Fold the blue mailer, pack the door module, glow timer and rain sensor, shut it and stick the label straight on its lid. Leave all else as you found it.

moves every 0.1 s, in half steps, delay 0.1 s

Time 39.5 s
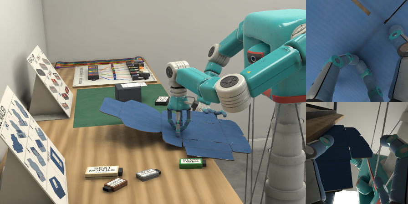C515 R559657743517499401584448515096t500445623i554500623m500554623r438500622e577597826 L519634663500600498486498401123t500570623i505500621m500434623r495500621e557587603

Rr509500501 Lt500504499r503500499
Rr510500502 Lt500504500i495500498
Rr511500502 Lt500502501i492500497
R500490500r512500502 Lt500501501i494500497
R501482503r513500501 Lt500500501i493500496
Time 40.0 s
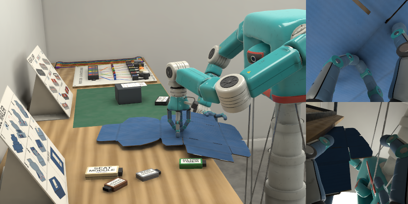C515 R559657743517500401584448515096t500445623i554500623m500554623r440500622e577597826 L519634663500600499486499401126t500574622i504500621m500434623r495500621e557587603

R499474504r513500501 Lt500498500i496500497
R499472504 Lt500497499i497500498
R499480504 Lt500496498
R501490503 Li497500499
Rr501500500 Lt500497500
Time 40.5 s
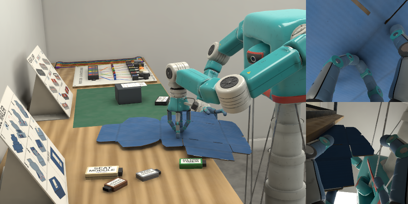C515 R559653744517501401584447514096t500445623i554500623m500554623r452500624e577593829 L519634663500600499486499401123t500570622i505500621m500434623r494500622e557587603

Rr499500500 Lt500498501
R502492501r498500500 Lt500499502i497500498
R502482504498500499500r496500500
R502478516r495500500
R502480530r495500500
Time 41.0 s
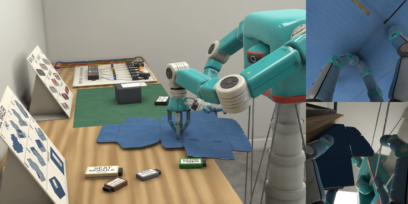C515 R559650745517500401584447515096t500445623i554500623m500554623r449500624e578591830 L519634663500600499486499401121t500568623i505500621m500434623r495500622e557587603

R503484550
R502490566r498500499
R500494572
R500496568
R500498546
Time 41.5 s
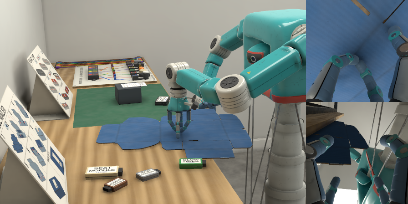C515 R559648760517500401584447515096t500445623i554500623m500554623r446500623e580586834 L519634663500600499486499401121t500568623i505500621m500434623r495500622e557587603

R501498520
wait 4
R501498498
R501500498
hold
hold
